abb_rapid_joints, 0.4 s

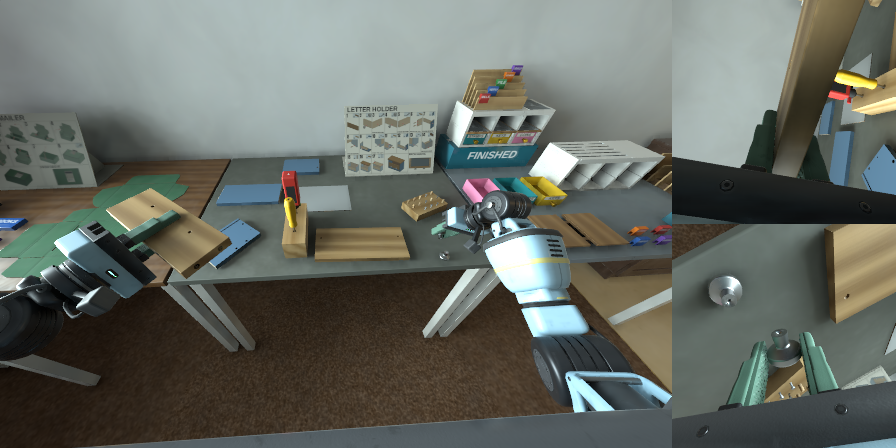R joints 58 25 -6 78 -140 84 11, 640 -354 839, 44 24 -86, 9 95 31, 30. L joints 9 81 -2 136 -44 -13 27, 477 264 1071, 82 -57 0, 0 -1 -100, 16. Torso joints 432. Base. Head -3 45. Camera 182 -4 1345, 71 -4 -70, -5 -100 0
T_ROB_R: MoveAbsJ [58.3,25.2,-5.8,77.8,-140.1,84.1,11.0], vmax, fine, tool0;
T_ROB_R: g_MoveTo 30.5;
T_ROB_L: MoveAbsJ [9.4,81.2,-2.2,136.0,-43.9,-12.5,27.0], vmax, fine, tool0;
T_ROB_L: g_MoveTo 15.9;
Set_torso [431.7];
Set_base [0.0,0.0,0.0];
Set_head [-3.0,44.6];

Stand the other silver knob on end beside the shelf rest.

T_ROB_R: MoveAbsJ [58.5,24.1,7.4,72.5,-133.7,88.6,25.4], vmax, fine, tool0;
T_ROB_R: g_MoveTo 0.4;
T_ROB_L: MoveAbsJ [9.3,81.3,-2.1,136.0,-43.9,-12.6,27.0], vmax, fine, tool0;
T_ROB_L: g_MoveTo 0.0;
Set_base [-0.1,0.0,0.0];
